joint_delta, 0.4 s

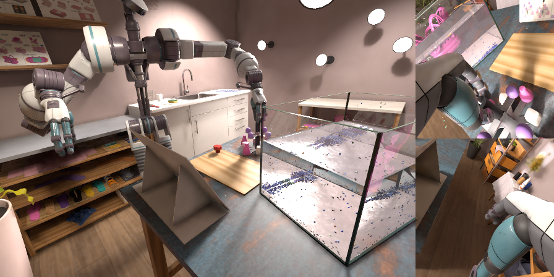R joints -2 44 14 140 38 -87 25, 448 -362 252, 0 0 -100, 100 0 0, 119, tips 21 -14 152, 30 130 154, 6 130 155. L joints 89 99 -106 117 75 -28 4, 465 523 188, 0 0 -100, -95 32 0, 19, tips 22 -36 153, 31 -76 154, 5 -75 154. Torso joints 553. Camera 1262 -199 470, -84 42 -34, 47 88 -7

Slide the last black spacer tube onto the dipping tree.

Rt500500500i500500500m500500500 L500500501501500499500517t500508500i500489500m501487500
